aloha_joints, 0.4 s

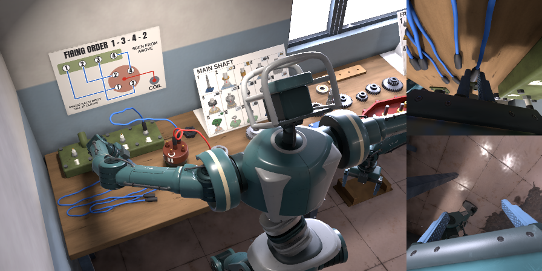R joints 48 101 -115 124 -135 35 -90, 137 -431 695, 0 0 -100, -70 -71 0, 110. L joints 80 58 -108 60 134 -69 67, 498 384 798, -1 -54 -84, 99 -14 7, 16. Torso joints 362. Base. Camera -785 543 2211, 67 -24 -70, -37 -93 -3
[1.399, 1.007, -1.888, 1.048, 2.345, -1.202, 1.177, 0.15, 0.844, 1.755, -1.999, 2.168, -2.354, 0.616, -1.565, 1.00, 0.362, 0.000, 0.000, 0.000]

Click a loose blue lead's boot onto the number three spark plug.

[1.533, 1.112, -1.904, 1.248, 2.211, -1.125, 0.946, 0.00, 0.844, 1.761, -1.996, 2.173, -2.349, 0.619, -1.571, 1.00, 0.360, 0.000, 0.000, 0.000]
